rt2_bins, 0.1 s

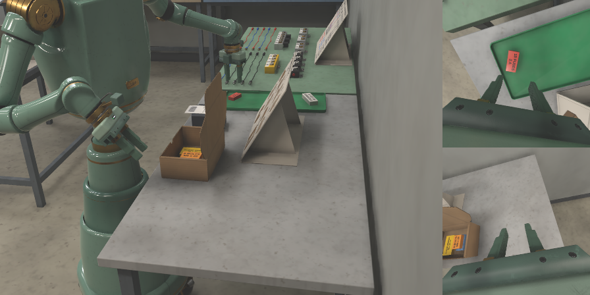R 406 -290 226, 62 28 -74, 39 -92 -2, 36. L 167 608 105, 2 1 -100, 99 -16 2, 54. Base. Camera 1200 -1146 805, -48 75 -45, 85 52 -4

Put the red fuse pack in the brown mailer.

0 128 128 128 128 128 128 171 126 133 128 128 128 129 129 128 128 128
